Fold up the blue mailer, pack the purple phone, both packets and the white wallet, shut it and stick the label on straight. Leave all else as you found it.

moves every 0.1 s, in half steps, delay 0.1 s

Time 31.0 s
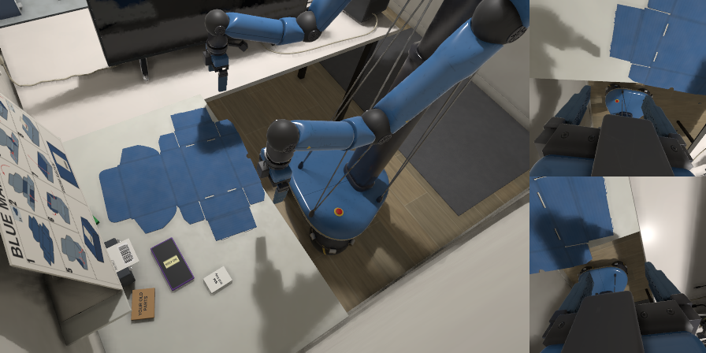C559 R483737490500600500460500592094e557691514 L527723376500600500460500592094e597688408

hold
B501500500
B504500500
R500500500 L500500500 B509500500
B513501499
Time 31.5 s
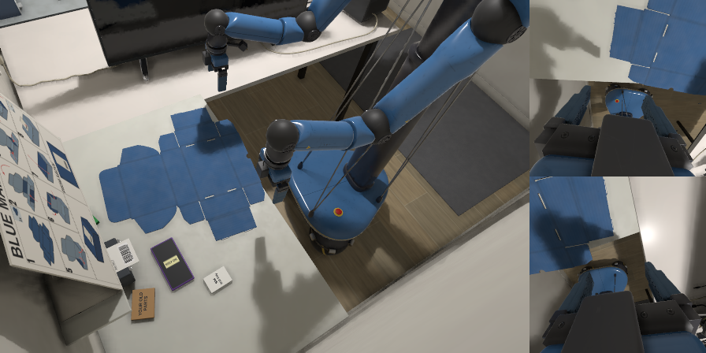C559 R482737490500600500460500592094e557691514 L527722375500600500460500592094e596688407

B517501499
B521501499
B525501499
B527501499
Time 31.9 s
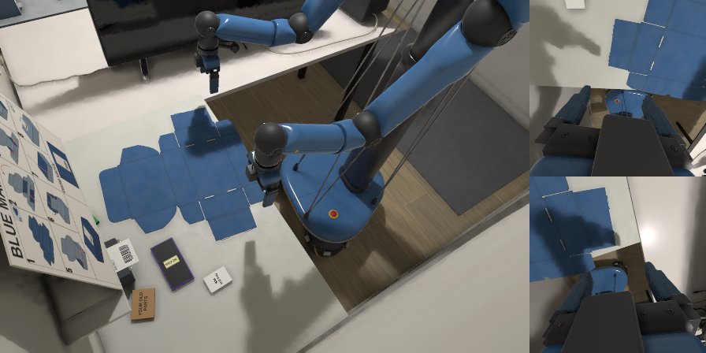C559 R474737486500600500461500592094e550691511 L519723372500600500461500592094e589688404

B529501499
B530501498
B531501498
B532501499
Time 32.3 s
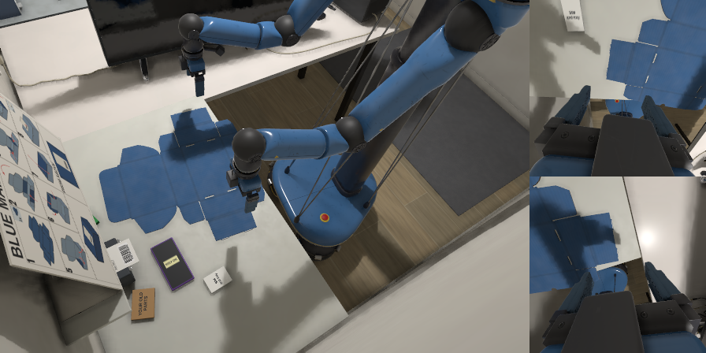C559 R464737482500600500461500592094e539691506 L508723368500600500461500592094e578688399

B532501499
B531501498
B530501498
B529501499
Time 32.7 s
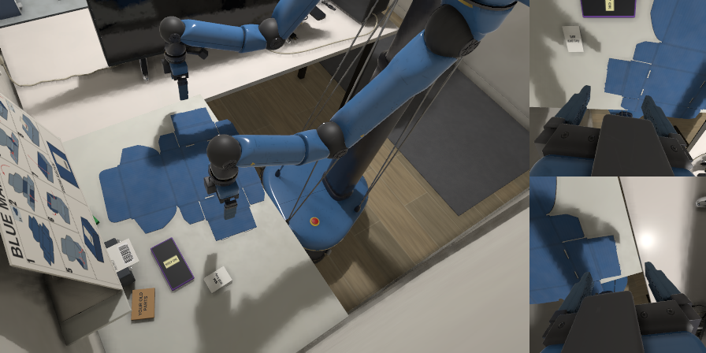C559 R450737476500600500461500592094e526691500 L493723362500600500461500592094e565688393

B526501499
B523501499
B519501499
B516501499
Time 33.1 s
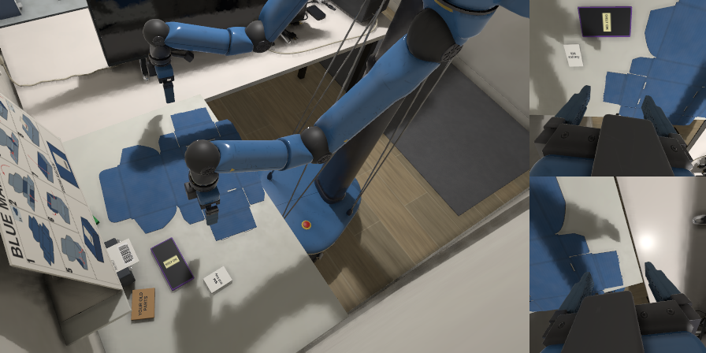C559 R439737472500600500462500592094e516691496 L482723357500600500462500592094e554688389

B512501499
B507500500
B503500500
hold
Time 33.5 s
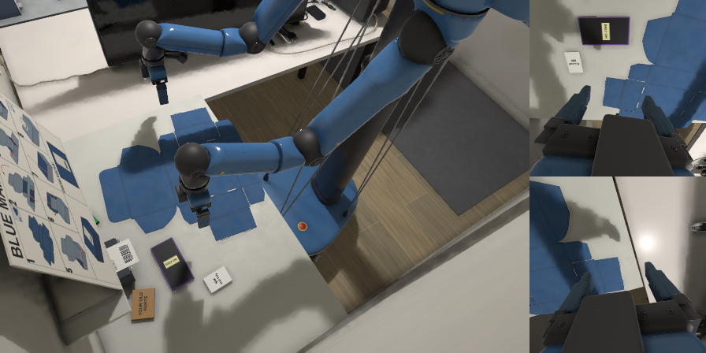C559 R435737470500600500462500592094e511691493 L478723355500600500462500592094e549688386

hold
hold
hold
hold
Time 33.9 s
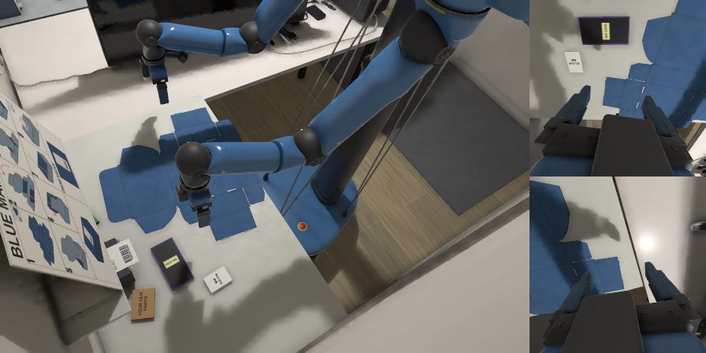C559 R436737471500600500462500592094e511691493 L478722356500600500462500592094e548688386

R512520462 L490538525
R522540425498500499500 L483576549502500501500
R527548412497500498500 L482590558
R527546412 L480588557503500502500
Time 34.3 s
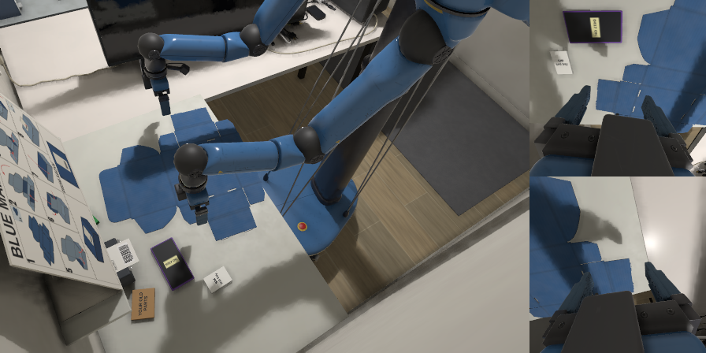C559 R438743460501600499462501592094e512692491 L476733362500600501462499592094e549689389

R526546416497500501500 L480588557
R522550425 L481588552502500501500
R514558451497500501500 L488584535502500501500
R507560476 L495574518
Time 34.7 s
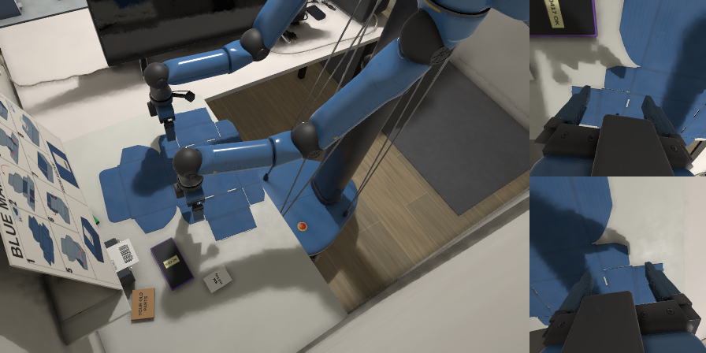C559 R443752444501600498462502592094e513690483 L472750373500600502462498592094e549690394

R503536492 L499544509
R501510498 L499514504
hold
hold
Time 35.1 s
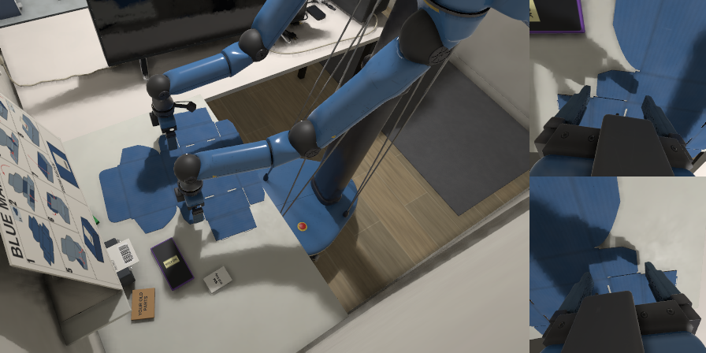C559 R444761441501600497462503592094e512689482 L471761375499600503462497592094e548689394

L501498498
hold
hold
hold
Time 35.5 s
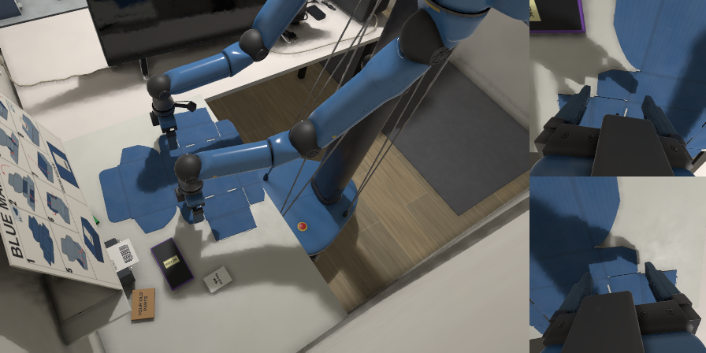C559 R444761441501600497462503592094e512689482 L471761375499600503462497592094e548689394

L501498498
hold
hold
hold
R498518499 L498520499
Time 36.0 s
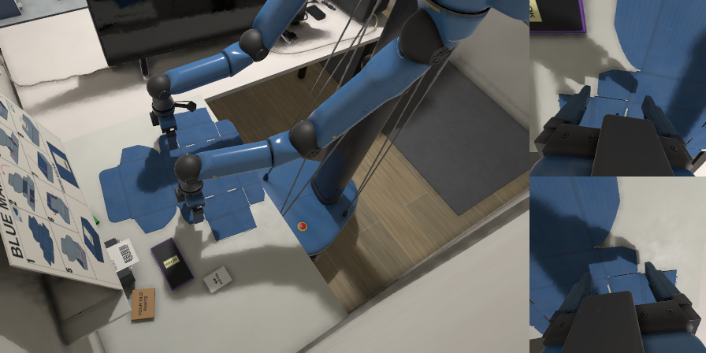C559 R444761441501600497462503592094e512689482 L471761375499600503462497592094e548689394

R499536497 L498536499
R499534497 L498532499
R500520500 L498520499
R500514500 L500514500
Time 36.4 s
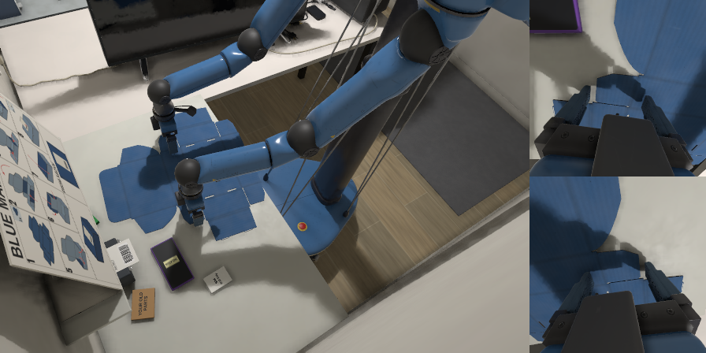C559 R444767440501600497462503592094e510688481 L471766375499600503462497592094e546688394

R500512500 L502512501
R502506501
hold
hold
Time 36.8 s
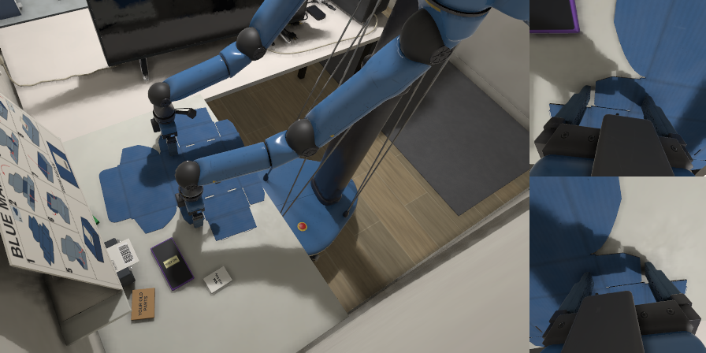C559 R444769440501600497462503592094e510687480 L471768375499600503462497592094e546687393

R500502500 L501502503
R500498500498500499500 L499498504502500501500
R502498497 L498498506
R503498492 L497498508
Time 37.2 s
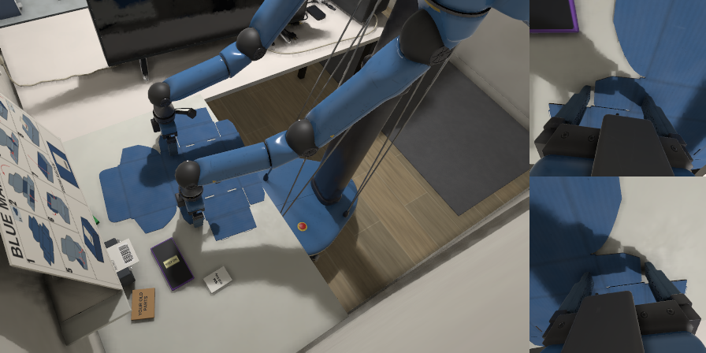C559 R444768440501600497462503592094e510688481 L471768375498600503462497592094e546688394

R504498491 L498498511
R504500491 L497500508
R503498495502500501500 L499498504498500499500
R503496495506500502500 L499496504495500497500
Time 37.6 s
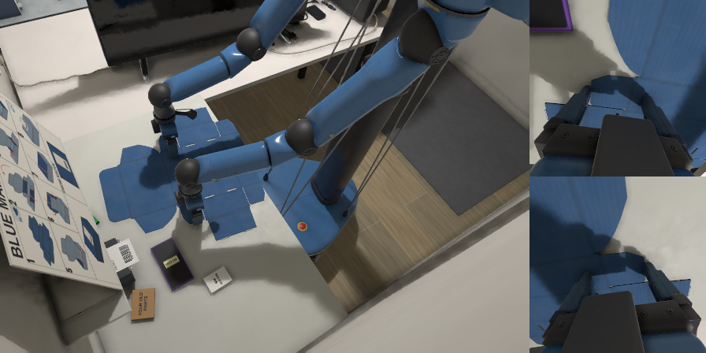C559 R445768439501600497462503592094e510687480 L470768377498600503462497592094e546688394

R502490494514500505500 L497490505487500494500
R503480492517500507500 L495482507483500493500
R505472489511500505500 L495472511488500496500
R507468486 L494466515496500499500
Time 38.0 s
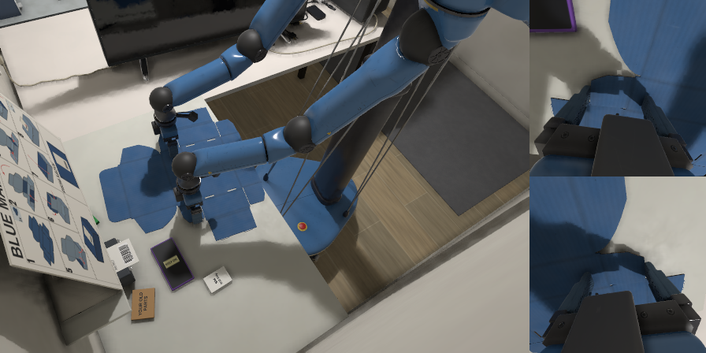C559 R445766439498600507462493592094e511687477 L470766377503600494462507592094e544687396

R510468482500500500500 L494466520
R509472484498500499491 L492470519503502499491
R500484500491500496500 L500484500509502504500
R490498522481500492478 L509496477519500508478
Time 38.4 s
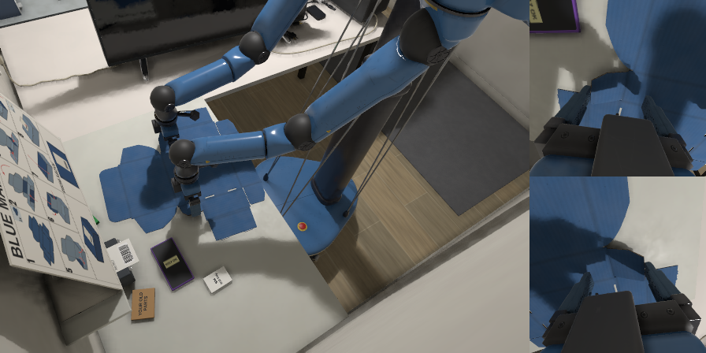C559 R446759436496600509462490592094e512687476 L469759380504600491462510592094e545687398

R485506536474500489500 L515506464525500510500
R487508537467500487479 L515508464533500513462
R486514534461500483500 L515514467540500516500
R487518533455500481477 L514520469545500519474
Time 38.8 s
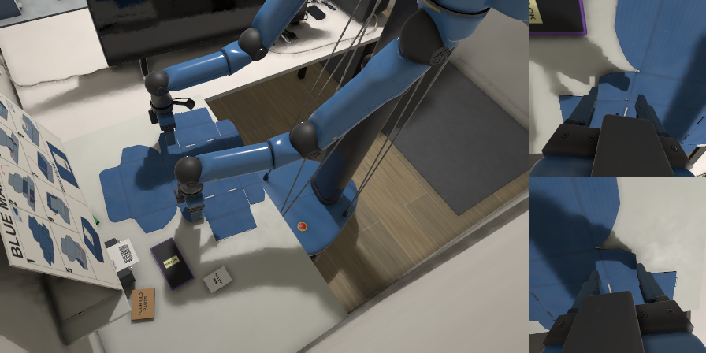C559 R443760442504599490462511592058e511690484 L471760373496599510462490592061e549689392

R490524522460500484500 L509524477541500518500
R495524511469500488500 L504524488531500514500
R501512496483500493500 L498512503517500507500
R506494485 L493494517
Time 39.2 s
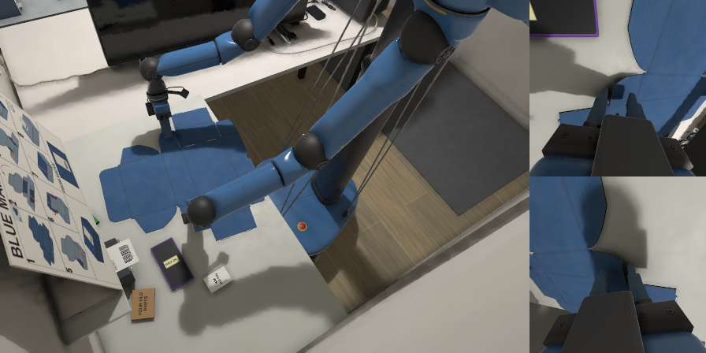C559 R441765447516591462465541584035e505687492 L474765369484591539466458584035e550687382

R511474481 L492474522
R512462482500500500500 L495460521
R515456471 L491456530
R517458461 L484460540
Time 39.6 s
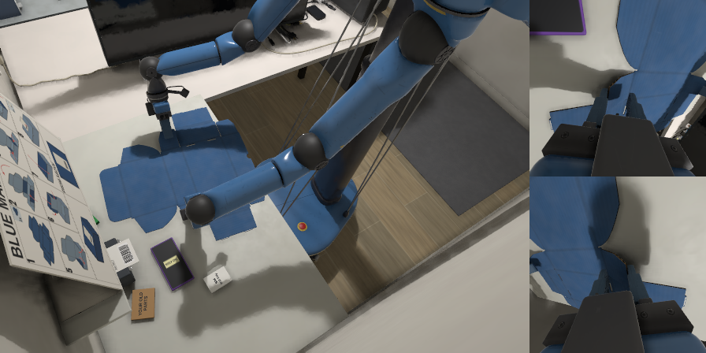C559 R443760443517590460466544583035e507689491 L472760372484590540466457583036e551689384

R520466450 L479466549
R521478444 L477476555
R524490444 L478490557
R525502442 L476504559
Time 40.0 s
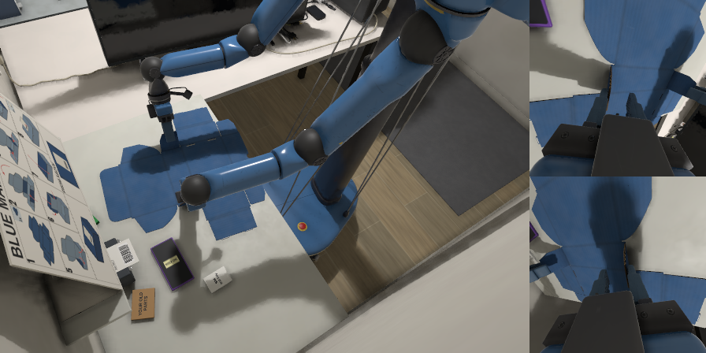C559 R447753433517590460466543583035e510690488 L468753382484590540466457583036e551690389

R523520445 L477520555
R521532451 L479532549
R517544461 L484544537
R511544474500500500503 L489542526500498500503
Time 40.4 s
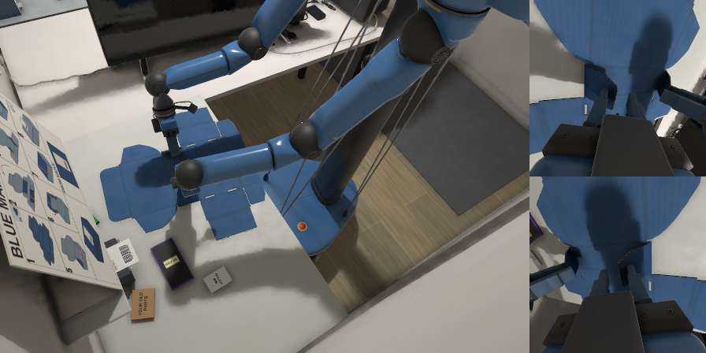C559 R452757421517590460466543583035e511689482 L463757395484590540466457583036e548689393

R501498496503500502500 L498498506497500501500
R493442514505500503506 L507444486494500498505
R495420525508500503500 L516420477492500497500
R503426534509500504519 L525424478491500496513
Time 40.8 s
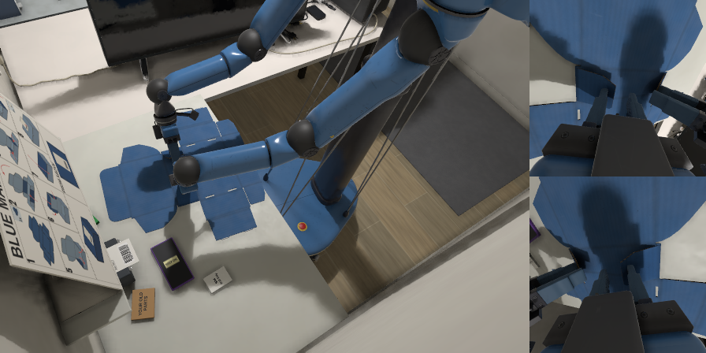C559 R453759419516591461465542584035e512689481 L462758397484591539466458584036e548689394

R520444552515500506500 L552444477486500493500
R539466573522500508512 L579466477480500491512
R558492579522500508500 L598492485480500491500
R570514578519500508509 L604514497481500492509
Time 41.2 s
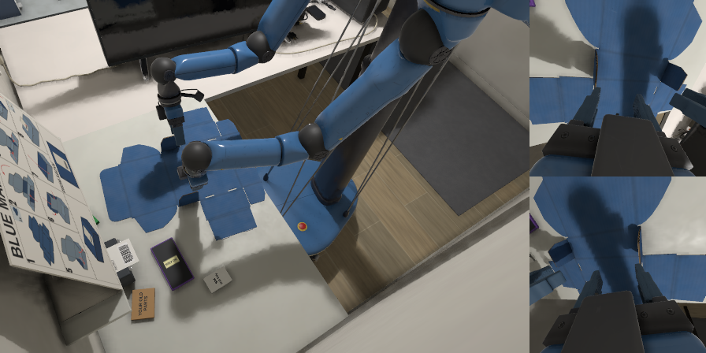C559 R456744430511595472464530588066e519694486 L473744391488595528464470588066e557694396

R577532572517500507500 L604532504482500490500
R580542567517500504509 L602542510484500491510
R579548564517500504500 L600548510486500493500
R579550562514500505510 L599550512487500494509
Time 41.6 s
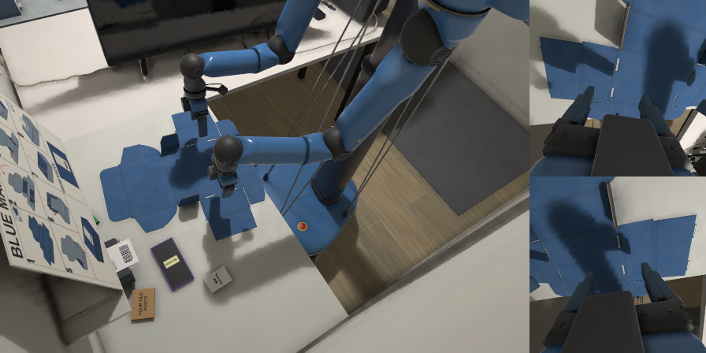C559 R473750446506599485463516591085e537702496 L495749392494599515462484591085e576702402

R577550560514500505500 L600548513487502494500
R572544557514500505500 L592544510487500494500
R547526535 L557526505491500496500
L518508502
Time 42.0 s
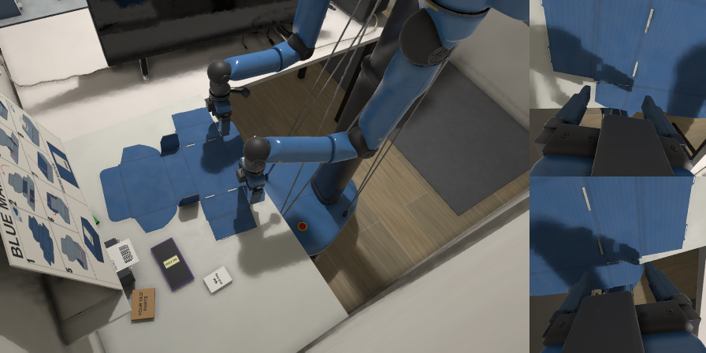C559 R489760459502600495462505592094e555704506 L516760394498600505462495592094e596704407

R497502501502500501500
hold
hold
hold
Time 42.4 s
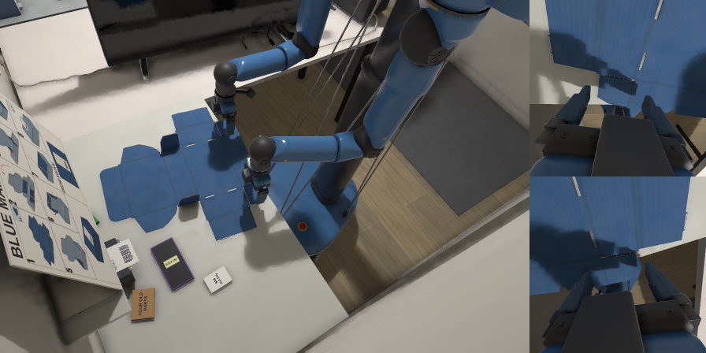C559 R491762461501600497462503593094e557704508 L518761394499600503462497592094e598704408

hold
R503498499 L503500502
R503498499 L502500504
hold
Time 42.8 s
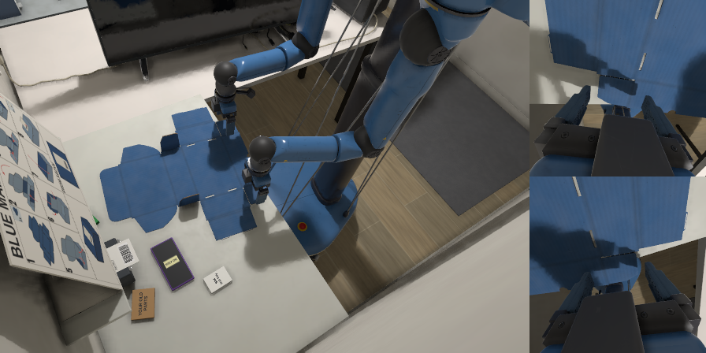C559 R492761461501600497462503593094e557704508 L519761394499600503462496592094e598704408

hold
hold
hold
R504520501 L503520502
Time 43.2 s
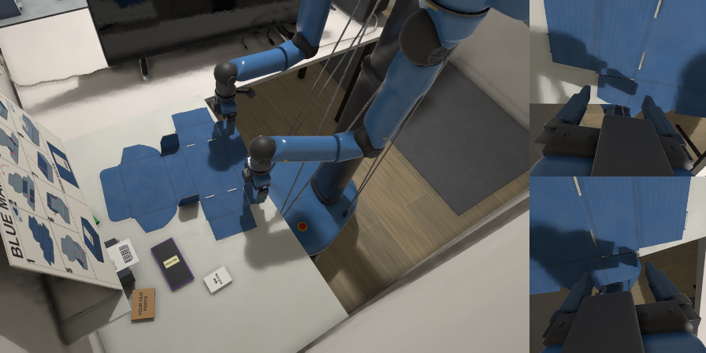C559 R492761461501600497462503592094e557704508 L519761395499600503462496592094e598704408

R507540500 L504540505
R506534502 L502534504
R503518499 L499518502
R501506496 L498506503
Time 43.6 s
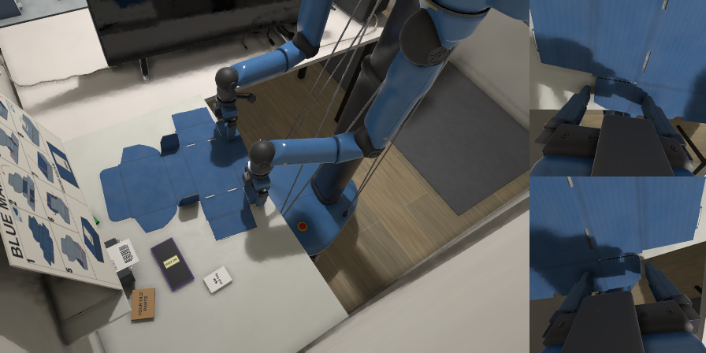C559 R493768461501600497462503593094e557704508 L519767395499600503462496592094e599704408

R503500492 L497502508
R504500491 L496500509
R505500493 L497498508
R502498497502500501500 L499498504498500499500
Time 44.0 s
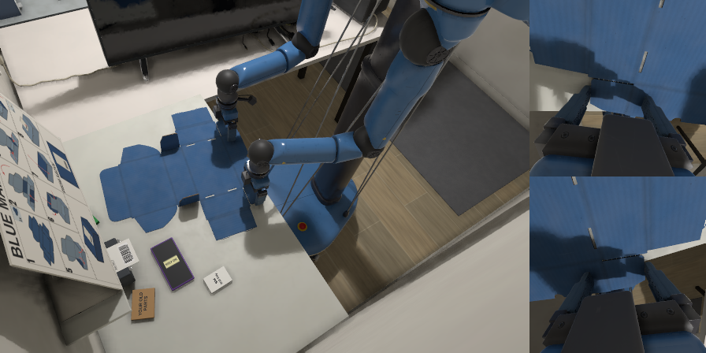C559 R493768459501600497462503593094e557704508 L519768397499600503462497592094e598704408

R502496494504500501500 L498496506494502498500
R502488494512500504500 L498488506488500496500
R503480492517500507500 L495480507485500494500
R504474488511500505500 L493474510489500495500
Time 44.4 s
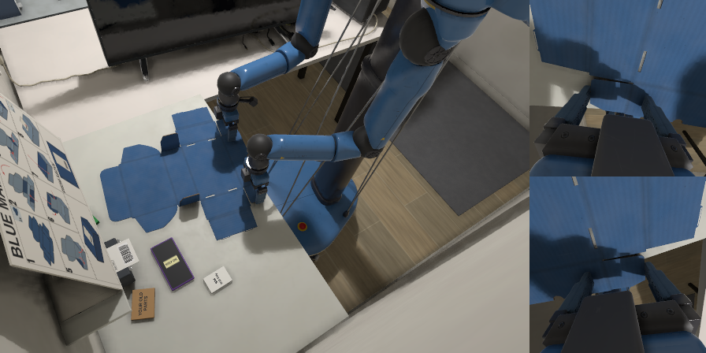C559 R493767459499600503462497593094e556704507 L519767397501600497462503592094e598704407

R506470485503500502500 L493470514497500498500
R506468485 L494468515
R506470487498500499491 L495470514502500501491
R498482506491500496500 L503482495508500503500
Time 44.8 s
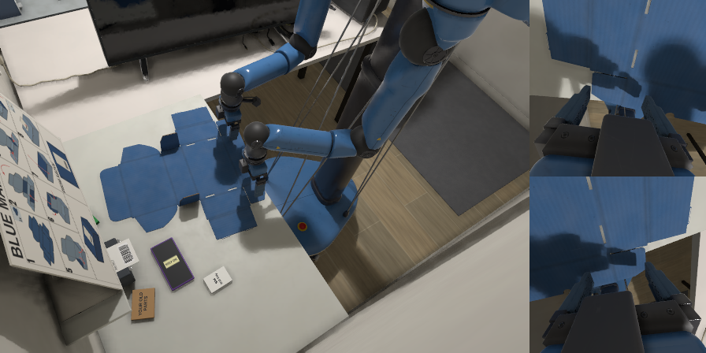C559 R495760456496600509462491592094e555704506 L517760400503600492462509592094e595704407

R489496526483500493478 L511496474515500506478
R486504534476500489500 L514504466525500510500
R486508534470500487479 L514508466533500513470
R486514534461500486500 L514514466540500516500
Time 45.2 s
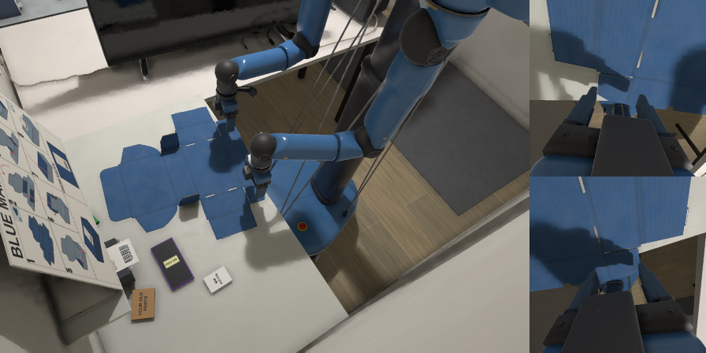C559 R492759461503600494462507592065e557704508 L519759395498600507462493592065e598704408

R487520533456500482477 L514520469544500518477
R489524524460500484500 L510524478539500517500
R495524511467500487500 L504524488530500513500
R502514494483500493500 L498512503516500509500
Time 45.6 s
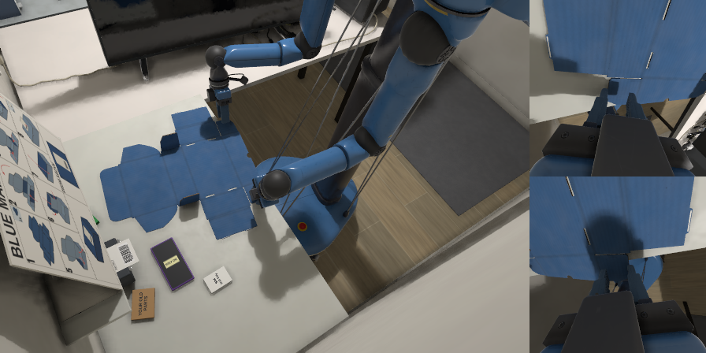C559 R490764467515592464465539585035e559704508 L522764389486592537465461585035e599704409

R507496483 L493496517
R510476482 L492478522
R510462482 L494462520
R512456472 L491456528
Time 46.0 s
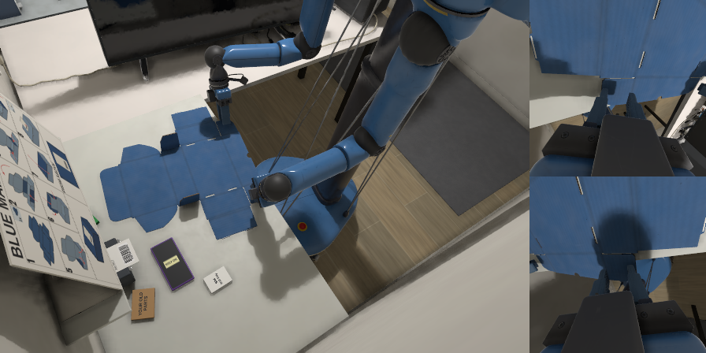C559 R491762464517590460466544583035e559704508 L520762392483590540466456583035e599704409

R516458460 L483458539
R518466452 L479466549
R522476447 L478474553
R524490444 L476488556
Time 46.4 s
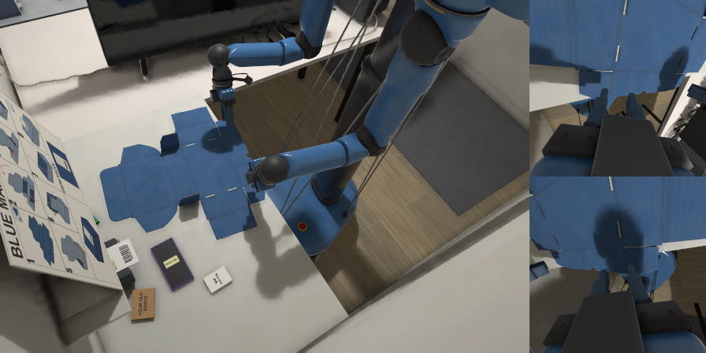C559 R495753455516590460466543583035e559704508 L517753401483590540466457584035e600704409

R525502442 L478504557
R523518445 L480520554
R520532450 L479532549
R514544461 L483544539
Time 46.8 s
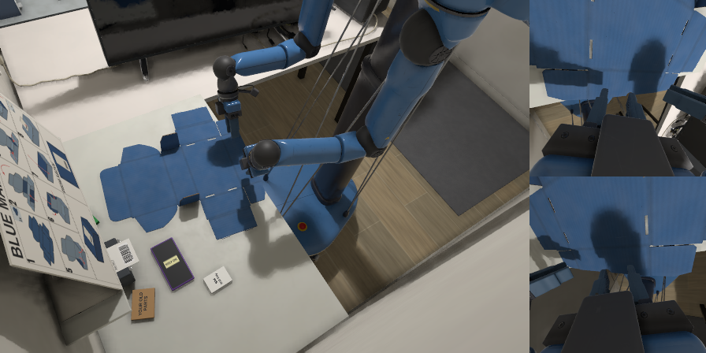C559 R500755443517590460466543584035e558704509 L512755414484590540466457584035e600704408

R510544475498500499503 L489542526500500500503
R502494497502500501500 L498494503498500499500
R493438517507500505507 L505440482494500498507
R484418527509502504500 L509418470491500496500
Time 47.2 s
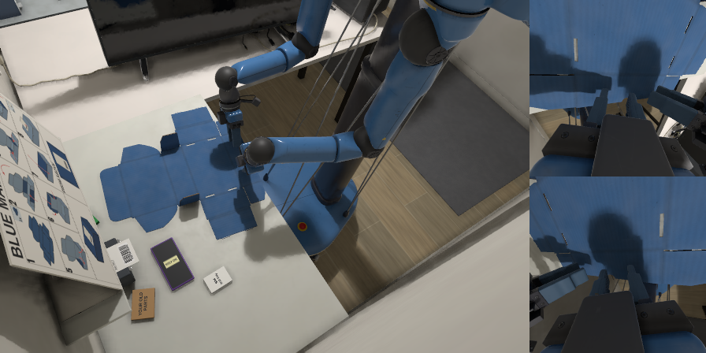C559 R501758439516591461465542584035e557704508 L510758417484591539466458584035e598704408

R474422531512500504520 L506422460489500495518
R444442539515500506500 L489442432483500493500
R416466549520500509533 L474466404480500491513
R405498556523500509500 L470498395478500490500
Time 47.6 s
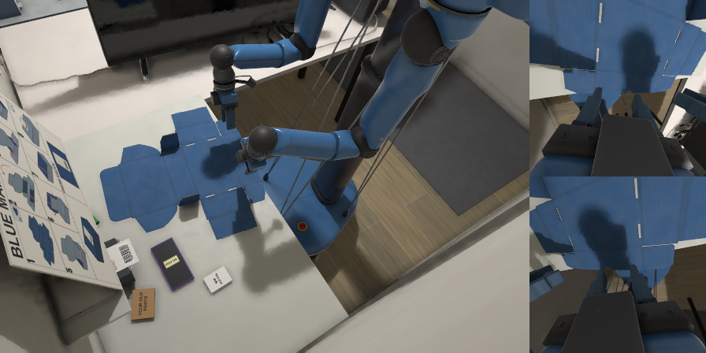C559 R492743447511595470464532588051e553704506 L510743405487595529465469588062e594704407

R408524560522500508524 L476526394478500490513
R415548563522500508500 L484548397480500491500
R421564565520500509512 L490564398481500492513
R424572564520500509500 L491572399481500492500
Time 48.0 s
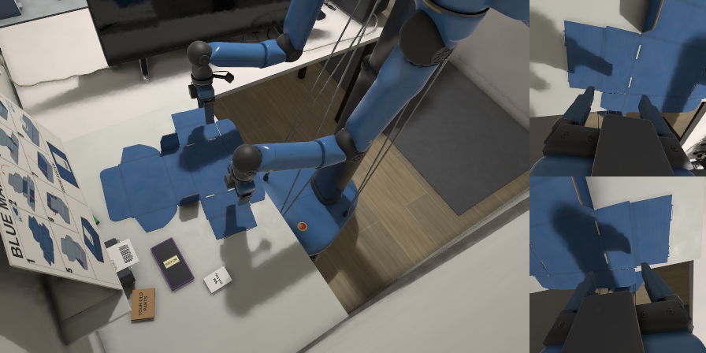C559 R473750460506599486463515592088e543703501 L504750382494599514463484591088e583703402

R429568561519500508500 L493566408480500494500
R455542537511500505500 L496542442486500495500
R484514513
L501500496
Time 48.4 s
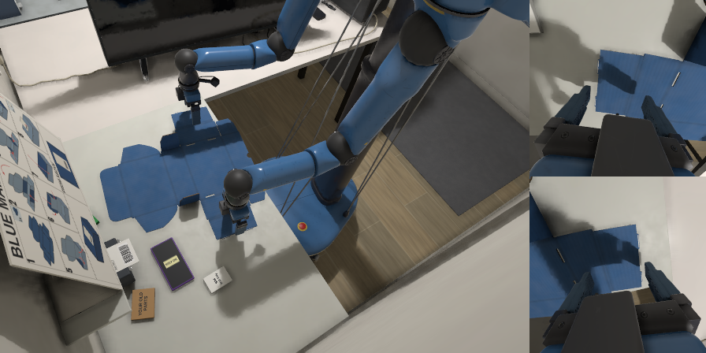C559 R461761470502600496463505593094e535702500 L503761367499600504462495592094e577702398

R502498504
R509500501502500501500 L504500505
R536502491 L518504534
R568504479 L535504565
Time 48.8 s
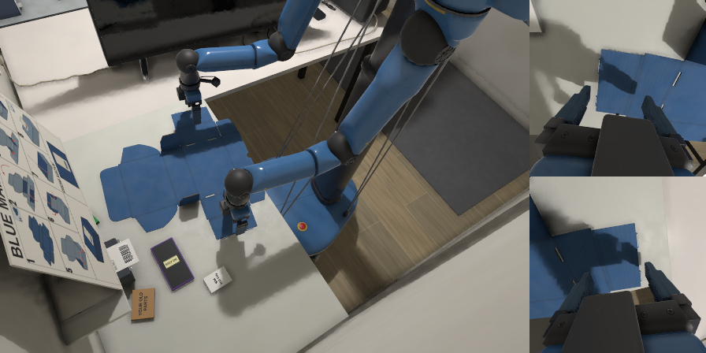C559 R463761470501600496463504593094e536702500 L504761368499600504462496592094e577702398

R585504479 L545504579
R590504479500498500500 L547502581
R588504478 L547504581500500500500
R581506478500500500500 L543508576
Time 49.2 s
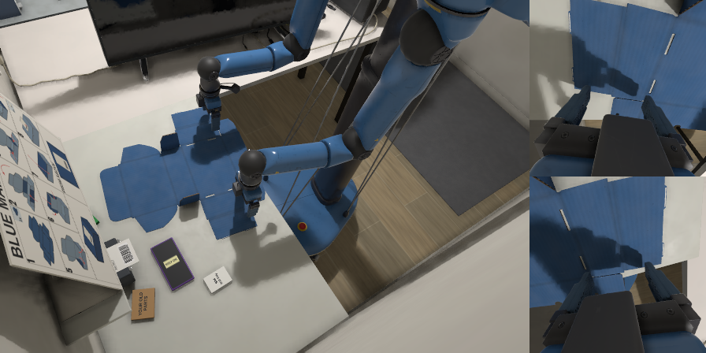C559 R478762465501600497462503592094e549704503 L512762383499600503462496592094e589704405

R557518484 L530518555500500500500
R533528491 L517526531
R513524495 L507524515
R504518498 L502520504
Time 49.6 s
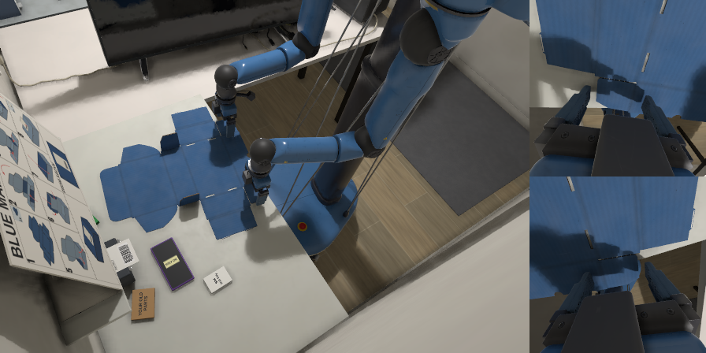C559 R492766462501600497462503592094e557704508 L519766396499600503462497592094e599704408

R500516500 L500516500
R500512500 L500512500
R502506501 L502508501
R502506501
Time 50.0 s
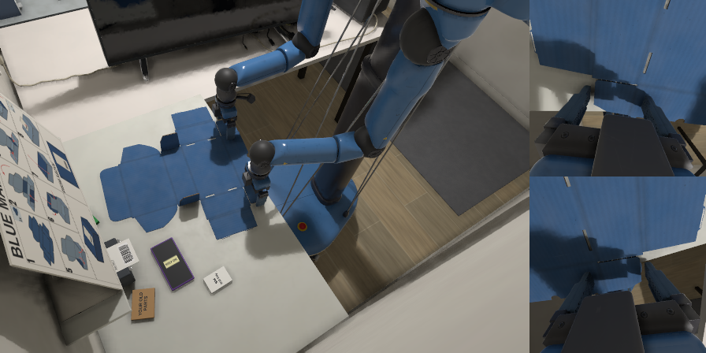C559 R492769461501600497462504592093e557704508 L519768396498600502462497592094e599704408

L502508501501500498500
hold
hold
R502500501 L502502501
R504494501 L503496502
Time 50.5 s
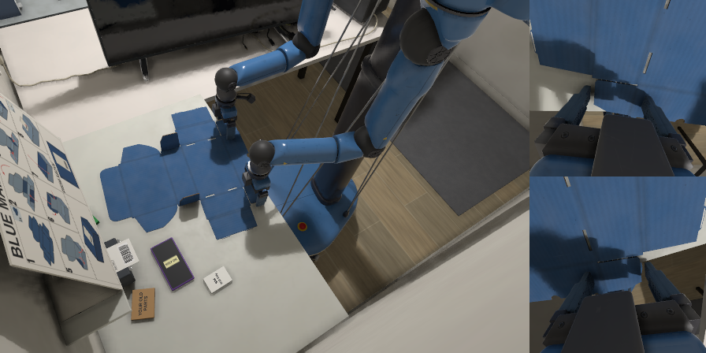C559 R492769461501600496462504592093e557704508 L519768396499600502462497592094e599704408

R507494500500500500500 L507496505502500501500
R509498501498500499500 L508498506
R508500498498500499500 L504500508
R506500495 L499498509
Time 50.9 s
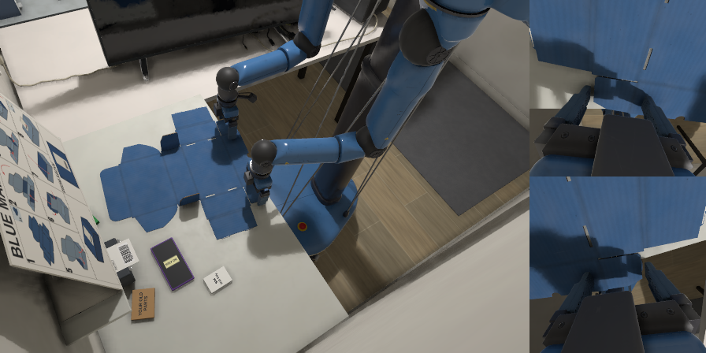C559 R494768462502600496462505592094e559704509 L521768397498600503462496592094e600704408

R504500491 L494500508
R501500491 L495500507
R501498496502500501500 L497498505498500499500
R502496494503500502500 L498496506495500497500
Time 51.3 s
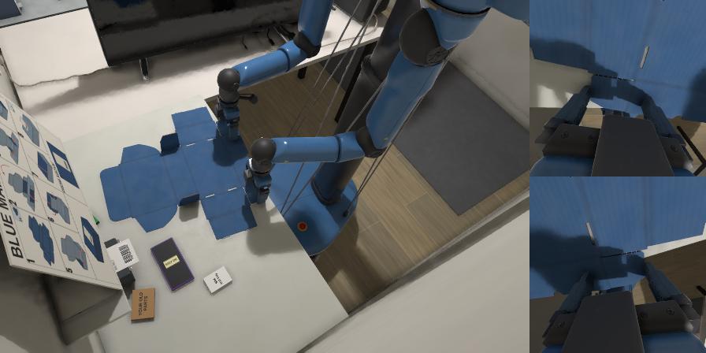C559 R495768460502600496462504592094e559704509 L520768398499600503462497592094e600704408

R502492494509500504500 L498492506489500495500
R503486492515500506500 L497486508485500494500
R504480491511500505500 L495482507489500495500
R504478488505500503500 L494480508497502498500
